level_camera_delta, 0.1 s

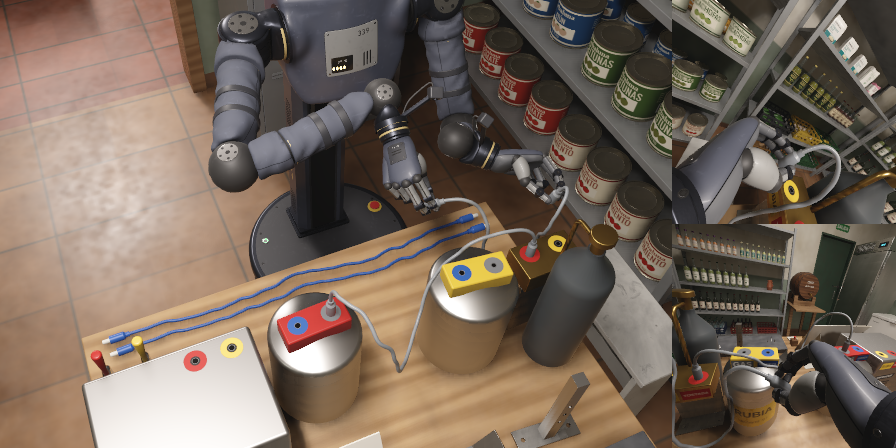R 191 1069 859, 50 81 -31, -15 -27 -95, 12, tips 15 33 124, 24 59 125, 7 59 125, -10 43 56, -22 41 51. L 441 1096 904, 48 23 -84, -87 0 -50, 12, tips 14 -32 124, 24 -58 125, 5 -59 125, -10 -43 56, -22 -42 51. Base. Camera 2165, 1 80 60, 100 -1 0

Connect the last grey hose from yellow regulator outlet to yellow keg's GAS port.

R500500500500500500488t503529487i497485494m499487494r500500500l500500500 L507509471489500493488t503471488i497513495m500514493r500500500l500500500 B500500500
